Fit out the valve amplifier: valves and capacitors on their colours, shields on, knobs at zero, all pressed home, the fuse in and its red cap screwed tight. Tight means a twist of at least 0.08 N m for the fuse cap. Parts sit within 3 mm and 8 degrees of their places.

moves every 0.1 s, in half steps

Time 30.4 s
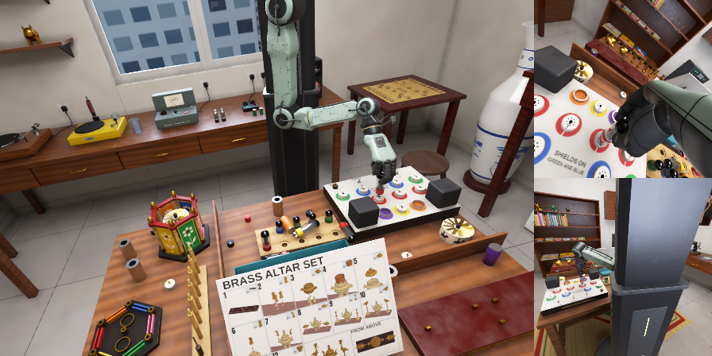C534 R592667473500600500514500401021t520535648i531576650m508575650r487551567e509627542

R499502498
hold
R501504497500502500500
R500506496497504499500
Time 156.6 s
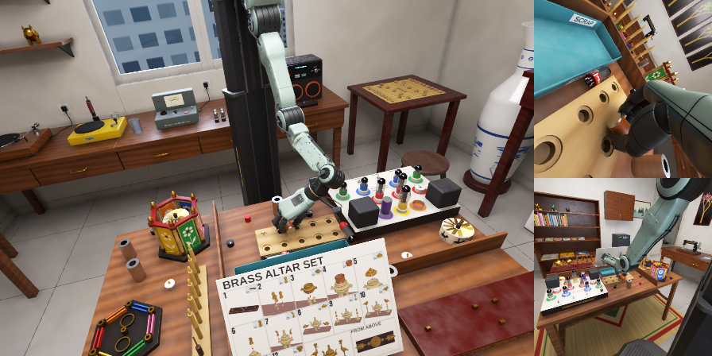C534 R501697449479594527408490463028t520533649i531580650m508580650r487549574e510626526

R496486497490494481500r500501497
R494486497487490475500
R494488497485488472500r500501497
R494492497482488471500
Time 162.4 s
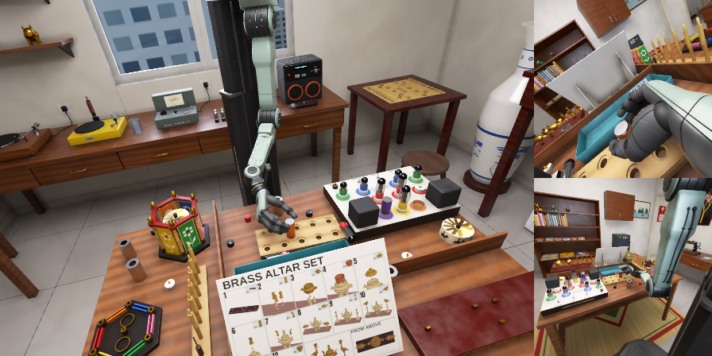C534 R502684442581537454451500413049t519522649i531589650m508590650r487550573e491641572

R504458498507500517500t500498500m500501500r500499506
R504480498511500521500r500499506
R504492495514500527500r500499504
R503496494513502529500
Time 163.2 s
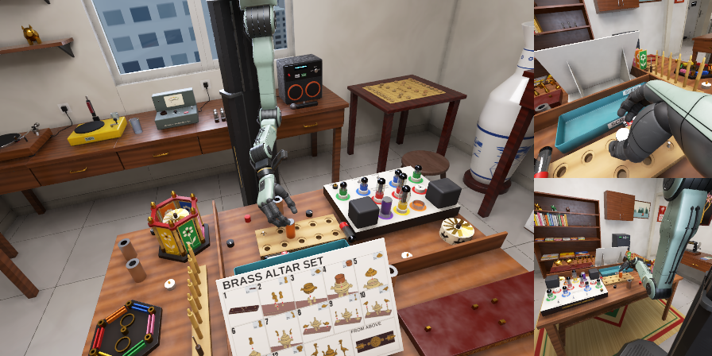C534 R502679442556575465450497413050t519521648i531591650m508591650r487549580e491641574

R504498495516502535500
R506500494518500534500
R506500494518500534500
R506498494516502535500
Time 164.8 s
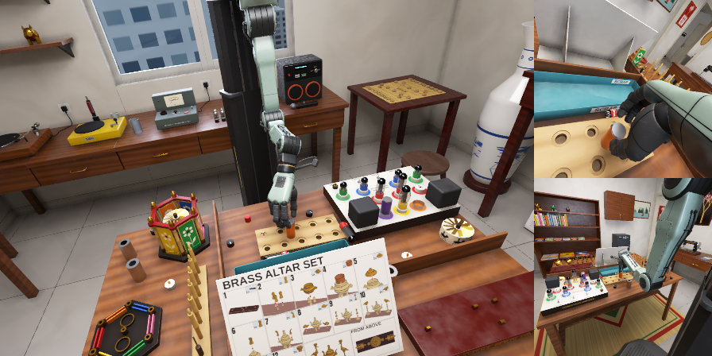C534 R502683442509599487451493413045t520525648i531588650m508588650r487549580e495640560

R499540498t500501500i500498500m500498500r500499500
R501532497t500503500i500498500
R501518497t500509498i500494499m500495499r500500498
R502508499t500498500i500501500m500500501r500500501
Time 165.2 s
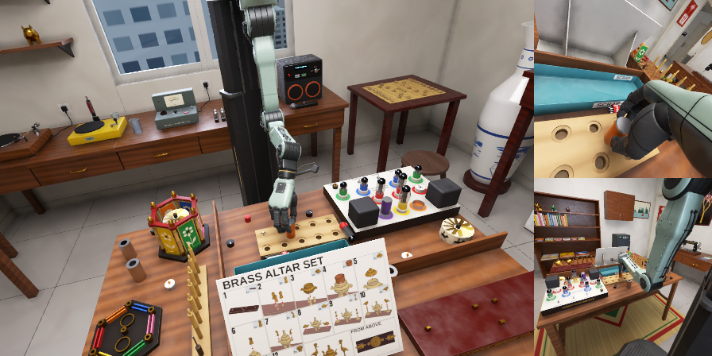C534 R502688441509599487451493413033t520532648i531583649m508584649r487548578e494640560

hold
Rm500503501r500500502
hold
Rm500498499
Rt500503500i500497500m500494499
R499504498t500504500i500496500m500495500
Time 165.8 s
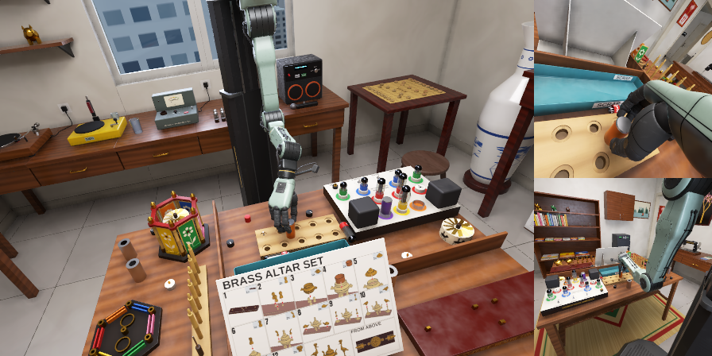C534 R502688441509599487451493413040t520526648i531586650m508584649r487548580e494640560

Ri500496500m500496500
Rt500503500i500496500m500496500
Rt500503500i500496500m500495500
Ri500496500
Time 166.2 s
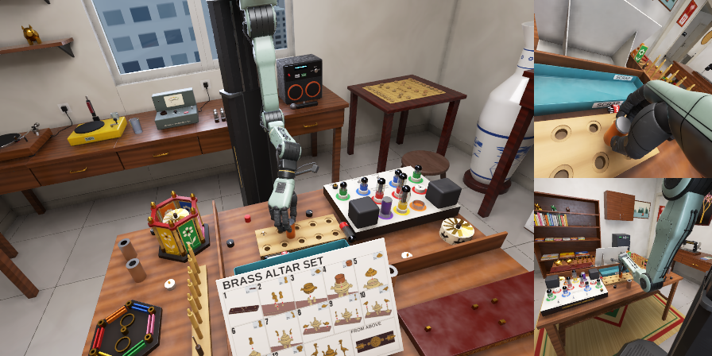C534 R502688442509599487451493413031t520530648i531581650m508579650r487548580e494640560

Rt500498500i500496500m500501500
Rt500501500i499500500m500499500
Rt501514497i499495498m500493497r500500498
Rt502525493i499491497m499488495r500500496
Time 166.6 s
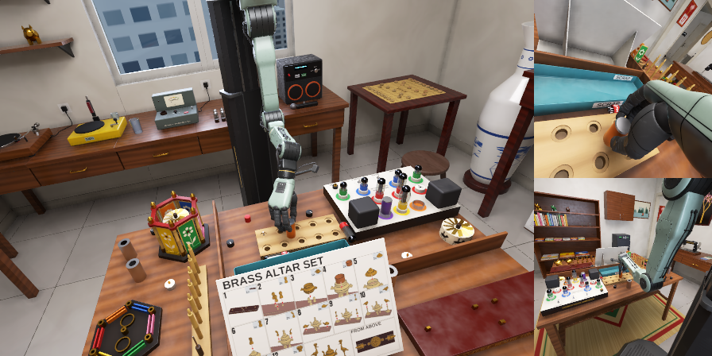C534 R502688442509599487451493413029t520530648i530579650m508578650r487548579e494640560

Rt502523494m499489496
Ri499490498m499489496r500500496
R506496499500498500500t501521494r500500497
R513484500501496502500r500500497
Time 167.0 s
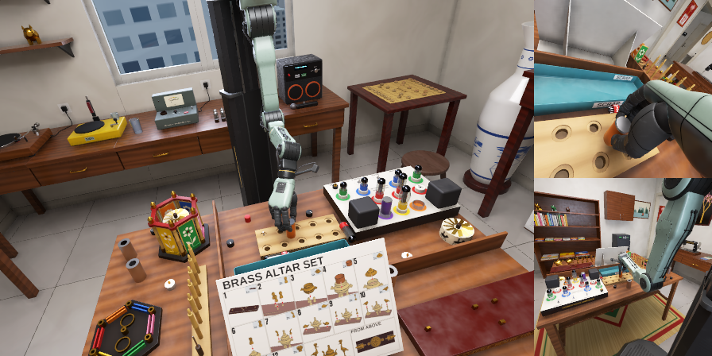C534 R503688442509599487451493413027t520532648i531579650m508577649r487548574e494640561

R535470502501488502500r500501497
R559458505501480502500t501522494i498489497r500501497
R576454507501474502500t502525492i498488496m500487495r500501497
R588454508503470501500t502529491i498486496m500486495r500501497
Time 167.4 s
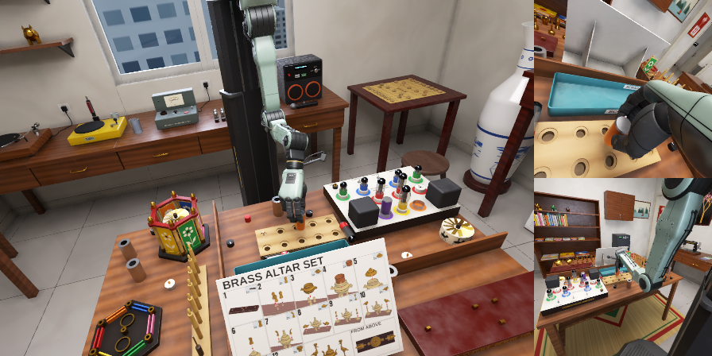C534 R514679443509599488464492407027t520532648i530578650m508577649r487549571e496640560

R591454509503468501500t503531489i498485495m500485494
R591452509503468501500m499485494r500501498
R591452509503468501500r500502498
R591454509503468501500
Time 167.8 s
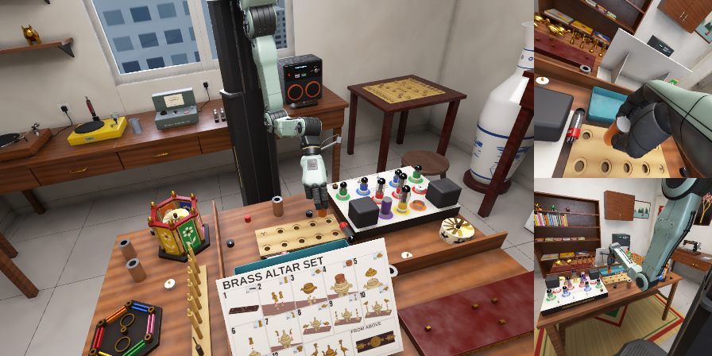C534 R535668446509599492487494401026t520533648i531578650m508577650r487551568e499639556

R591454509502468499500
R591456509502468499500
R592462508502468499500
R595470508502466499500
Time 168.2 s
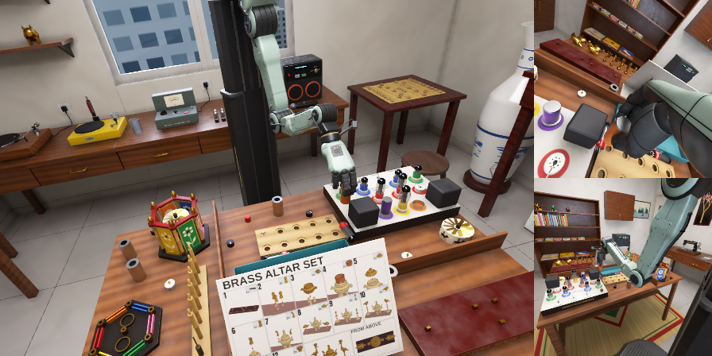C534 R556657449510599495512494401026t520533648i531578650m508577650r487552567e505637550

R595476508503466496500
R595480508503466496500
R593480509501464497500
R592478510501464497500
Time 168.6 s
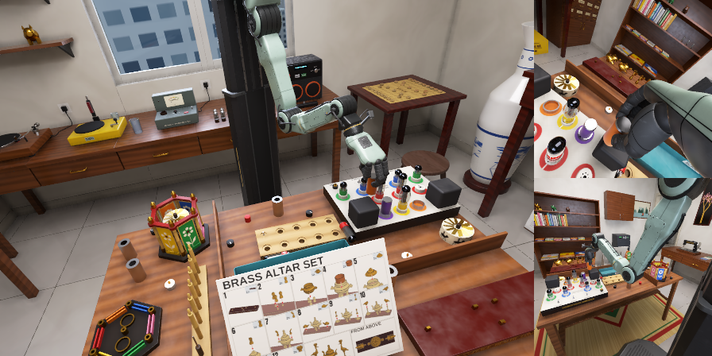C534 R579652452511599499539495408026t520533648i531578650m508577650r487552567e512633543

R589478510502466495500
R591478509502466495500
R595480508500466496500
R600484510500466496500
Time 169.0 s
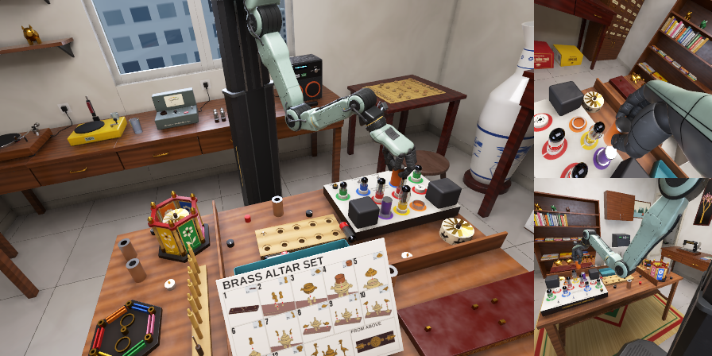C534 R600647455513599503561495421026t520533648i530578650m508577650r487552567e522628536

R594504511501468497500t502530490
R583528508501472497500
R562556506502478495500
R539580502500486496500
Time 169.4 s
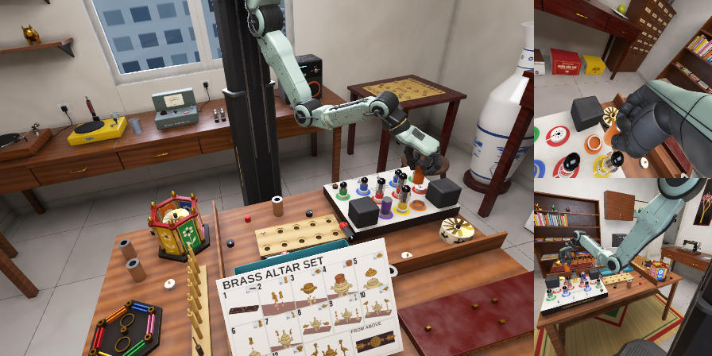C534 R619653458513599507577494437026t520533648i530578650m508577650r487552567e530622531

R525594500500490496500
R519598501501492497500
R512580501499496498500
R504554500
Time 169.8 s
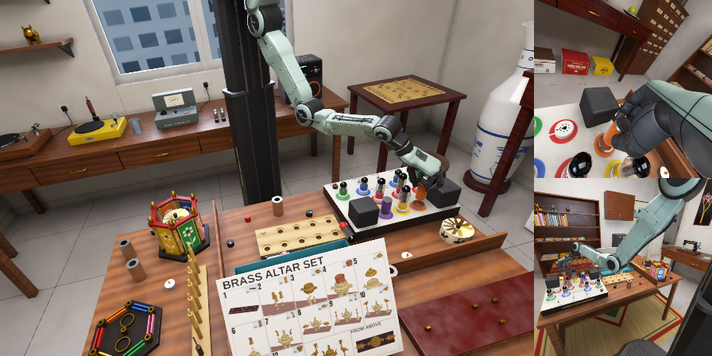C534 R625671459513599508581494442026t520533648i530578650m508577650r487552567e531622531

R499530498499500498500
R496512497
hold
hold
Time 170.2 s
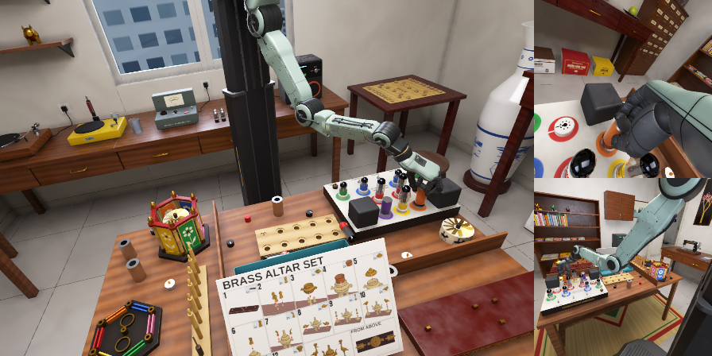C534 R625675459514599507581493442026t520533648i530578650m508577650r487552567e531622531

hold
hold
R497500499
R496498500
